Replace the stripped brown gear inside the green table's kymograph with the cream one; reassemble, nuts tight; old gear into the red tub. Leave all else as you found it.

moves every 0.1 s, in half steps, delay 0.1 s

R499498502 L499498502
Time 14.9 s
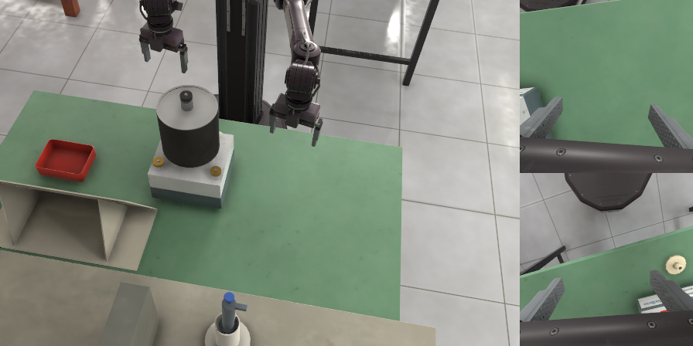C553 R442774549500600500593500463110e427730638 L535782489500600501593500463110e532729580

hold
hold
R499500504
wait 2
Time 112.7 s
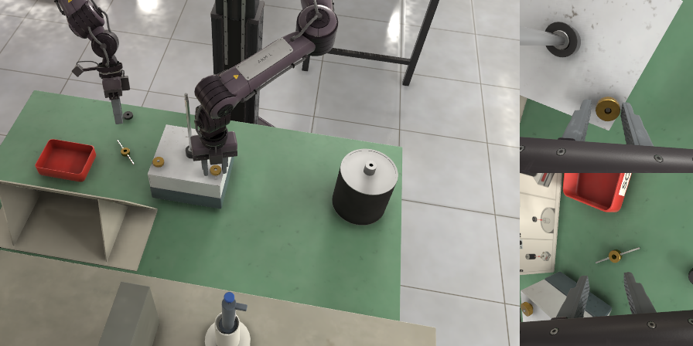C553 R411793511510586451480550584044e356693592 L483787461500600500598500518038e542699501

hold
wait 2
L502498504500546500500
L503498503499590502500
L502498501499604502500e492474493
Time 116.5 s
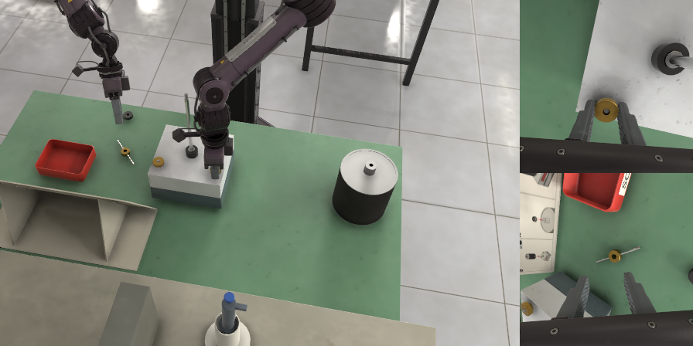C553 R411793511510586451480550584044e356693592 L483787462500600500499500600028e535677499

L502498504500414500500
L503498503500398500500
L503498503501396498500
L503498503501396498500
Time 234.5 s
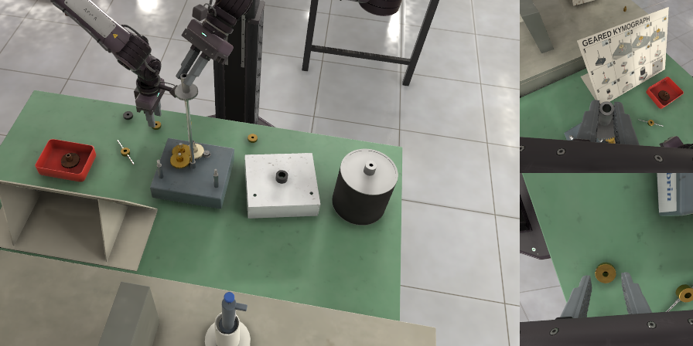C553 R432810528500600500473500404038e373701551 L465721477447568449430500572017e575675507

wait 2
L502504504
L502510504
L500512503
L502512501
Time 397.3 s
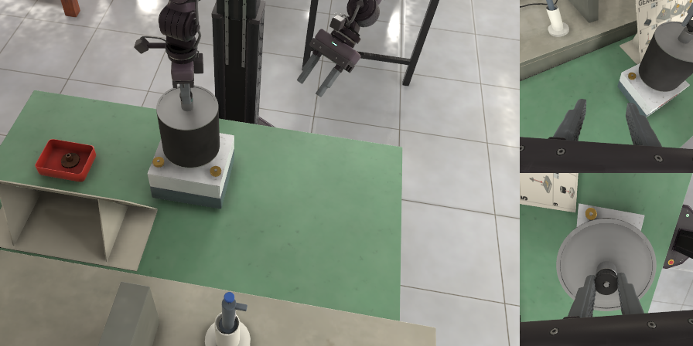C553 R466735479500600500504500600027e413646530 L539729482447566448430501572050e615683583

R497498503500608500500e504502498
R497498503500608500500e506498500
R497498503500606500500e504502498
R497498503500606500500e504502498
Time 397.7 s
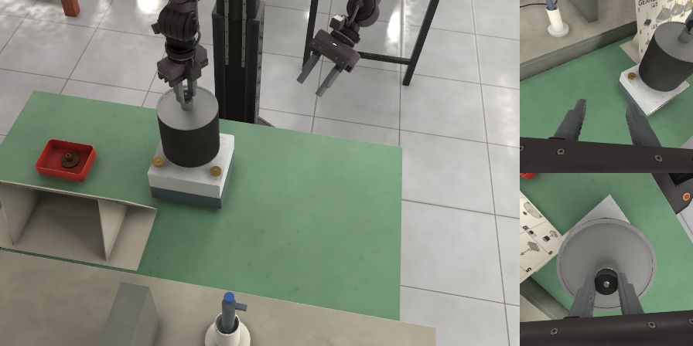C553 R465735478500600500577500564027e413646530 L539729482447566448430501572050e615683583

R497498503500608500500e503506497
R497498503500600500511
R497498503500562500500
hold
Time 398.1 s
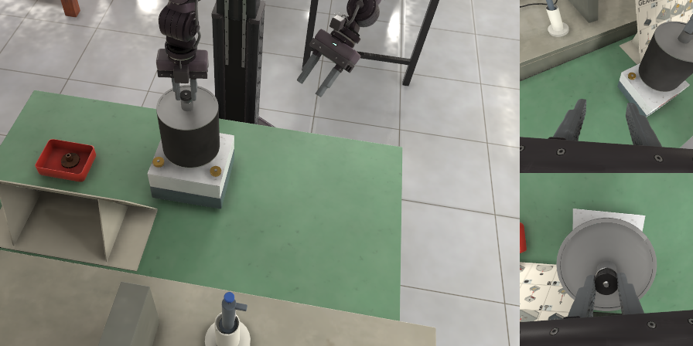C553 R465735478500600500600500494027e413648530 L539729482447566448430501572050e615683583

R499498504
hold
hold
hold
R497500503500454500500
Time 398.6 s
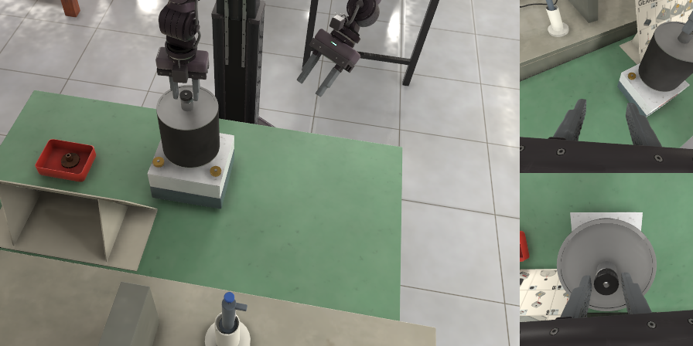C553 R465735479500600500600500490038e412648529 L539729482447566448430501572050e615683583

R497500503501408498500e512478508
R499498504500394497500
R499498504498394499500
R497498503500392500500e522474511
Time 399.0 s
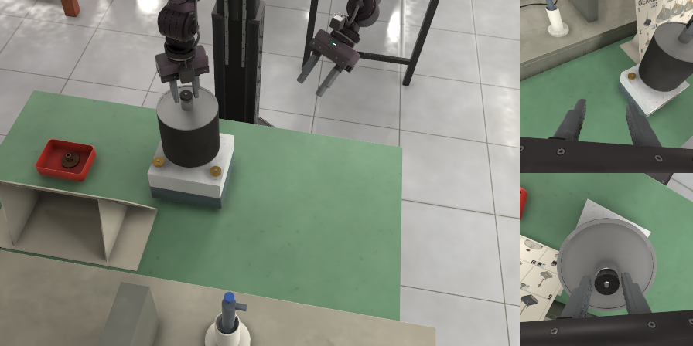C553 R465735479501600500590499544038e414644531 L539729482447566448430501572050e615683583

R497498503500392500500
R499498502498394499500
R497498503498394499500e522474514
R497498503498392499500
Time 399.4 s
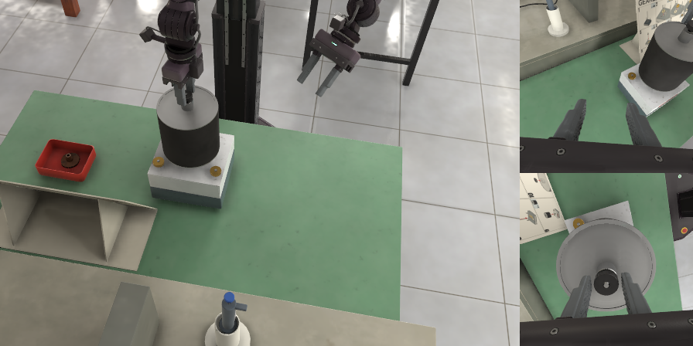C553 R465735479501600501528499596038e417639533 L539729482447566448430501572050e615683583

R497498503498392499500
R497498503500394500500e517490504
R497498503499394502500e508500499
R497500503498394499500e503502497
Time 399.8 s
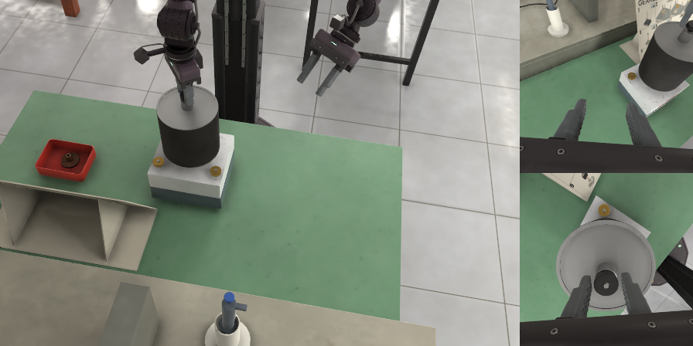C553 R465735479501600501447500585038e421634536 L539729482447566448430501572050e615683583

R497500503498392499500e504500498
R497498503498392499500e506500500
R497498503500394500500e504502498
R499498502500394500500e505502497
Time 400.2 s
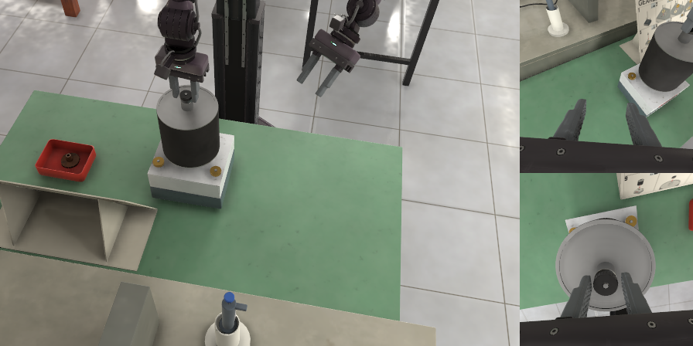C553 R465735479500600501402500518038e422634537 L539729482447567448430501572050e615683583

R499498502498392499500e506500500
R497500503498392499500e501502498
R497498503498394499500e503504497
R497498503500394500500e503504497
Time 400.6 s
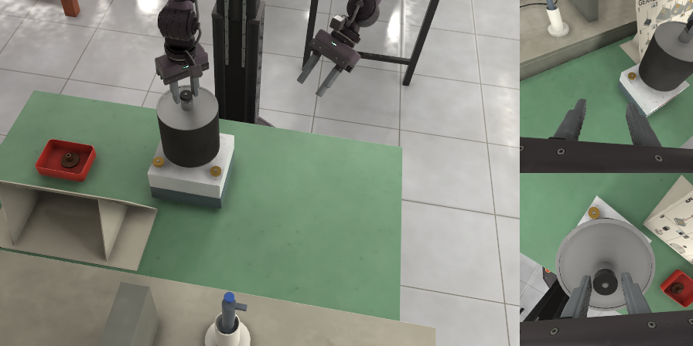C553 R465735478500600500420500440038e422633537 L539729482447566448430501572050e615683583

R497498503500392500500e503504497
R500500503498392499500e504502498
R497500503498392499500e506500500
R497498503500392500500e505502497
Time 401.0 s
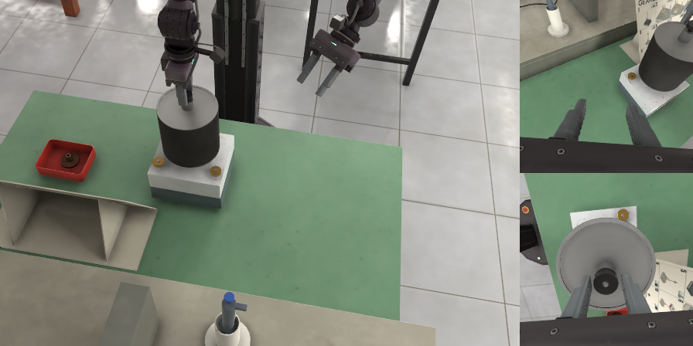C553 R465735479500600500491500400038e422633537 L539729482447566448430501572050e615683583

R497498503500402500500
R497498503500440500500
R499498504500480500500
hold
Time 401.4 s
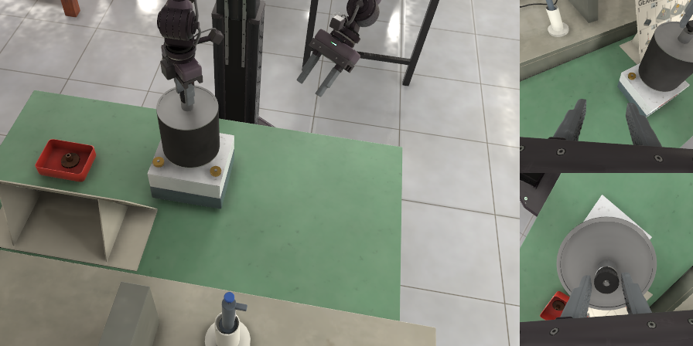C553 R465735478500600500555500417038e423632538 L539729482447566448430501572050e615683583

R499500502500500500478
hold
hold
hold
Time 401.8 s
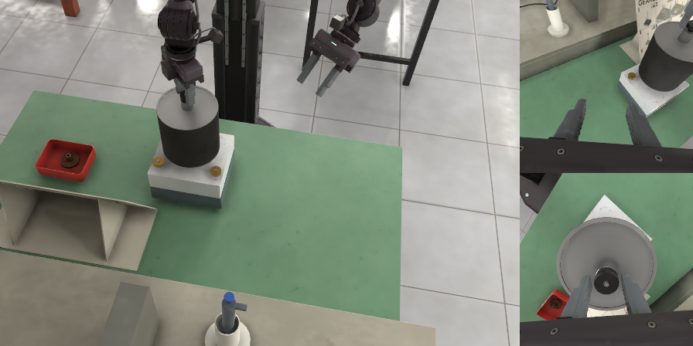C553 R465735478500600500556500417029e423632537 L539729482447566448430501572050e615683583

hold
hold
R499498504500508500500
R499498504500546500500
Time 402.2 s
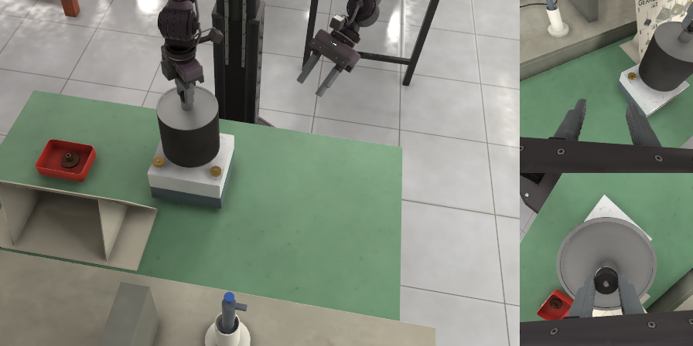C553 R465735478500600500556500417028e423632537 L539729482447566448430501572050e615683583

R499498504500586500500
R497498503500604500500
R497498503500608500500
R499498502500608500500
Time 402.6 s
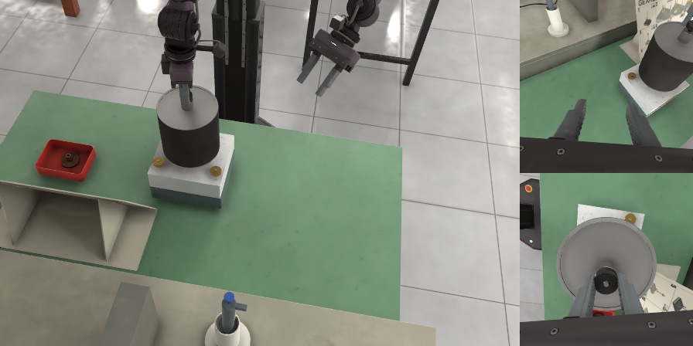C553 R465735479500600501493501400027e420636535 L539729482447566448430501572050e615683583

R499498502500606500500
R499498502500606500500
R497498500500608500500
R497498500500608500500
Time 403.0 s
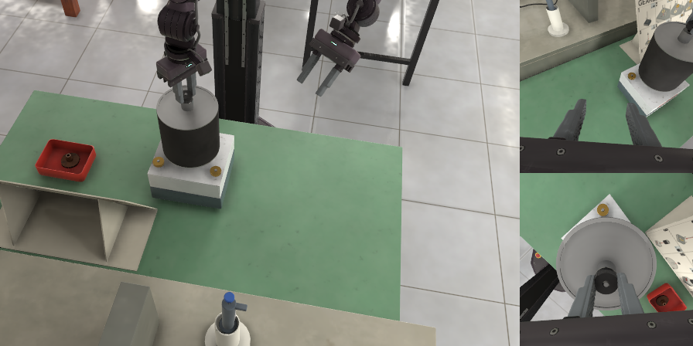C553 R465735479500600501422501437027e415642532 L539729482447566448430501572050e615683583

R497498500500608500500e495520490
R496498499499608502500e503506497
R496498499499608502500e507500498
R496498499499608502500e505502497
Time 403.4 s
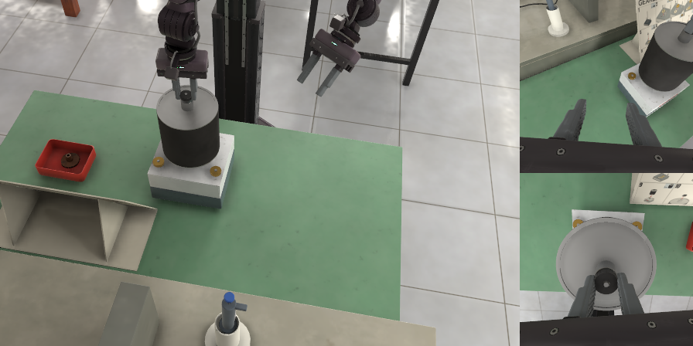C553 R465735479501600500403501526027e413646530 L540729482447566448430501572050e615683583

R496498499500608500500e507498498
R494498500502608501500e508500499
R493498499500608503500e508500499
R493498499500608503500e508498499
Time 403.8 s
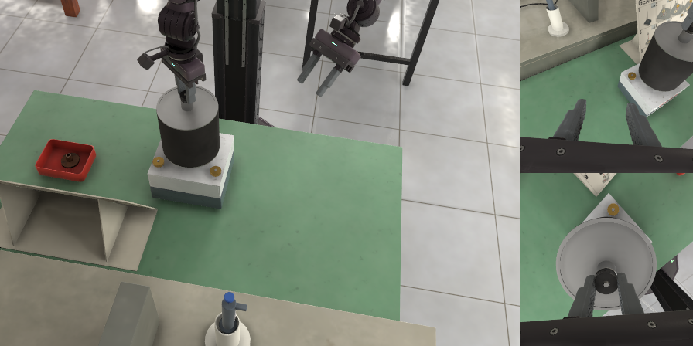C553 R466735479501600500445500584027e413646530 L540729482447566448430501572050e615683583

R493498502502608501500e508502497
R493498502502606501500e510498498
R493498502502608501500e510500498
R493498502502608501500e508502497
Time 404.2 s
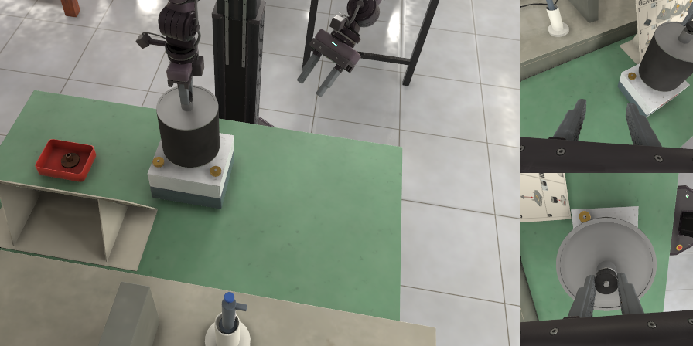C553 R466735478501600500525500597027e413646530 L539729482447566448430501572050e615683583

R492498503502606501500e510500498
R493498505502608501500e507500498
R493498505503608500500e507500498
R493498505503608500500e505508494
